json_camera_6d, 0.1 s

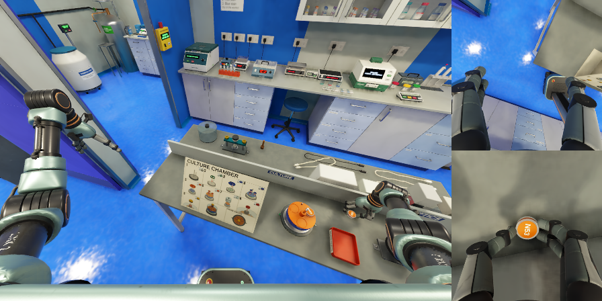R 652 322 772, 0 67 75, -85 -39 35, 32, tips 0 -25 145, 12 24 146, -12 23 147. L -534 -6 638, -3 60 80, 100 2 2, 126, tips 0 75 145, 12 -74 147, -12 -74 147. Base. Head 0 48. Camera 808, 0 -67 -75
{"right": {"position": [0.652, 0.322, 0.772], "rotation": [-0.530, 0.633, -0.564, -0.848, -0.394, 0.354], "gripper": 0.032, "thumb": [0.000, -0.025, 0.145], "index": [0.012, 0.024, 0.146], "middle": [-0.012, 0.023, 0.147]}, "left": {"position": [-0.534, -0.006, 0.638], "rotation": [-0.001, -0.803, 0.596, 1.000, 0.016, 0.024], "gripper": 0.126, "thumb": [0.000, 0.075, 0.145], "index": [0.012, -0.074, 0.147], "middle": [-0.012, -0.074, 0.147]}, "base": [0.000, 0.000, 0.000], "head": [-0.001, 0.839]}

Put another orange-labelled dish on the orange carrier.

{"right": {"position": [0.652, 0.322, 0.772], "rotation": [-0.530, 0.633, -0.564, -0.848, -0.394, 0.354], "gripper": 0.016, "thumb": [0.000, -0.017, 0.142], "index": [0.012, 0.018, 0.144], "middle": [-0.012, 0.016, 0.145]}, "left": {"position": [-0.533, -0.006, 0.638], "rotation": [-0.001, -0.803, 0.596, 1.000, 0.017, 0.023], "gripper": 0.126, "thumb": [0.000, 0.075, 0.145], "index": [0.012, -0.074, 0.147], "middle": [-0.012, -0.074, 0.147]}, "base": [0.000, 0.000, 0.000], "head": [0.002, 0.839]}
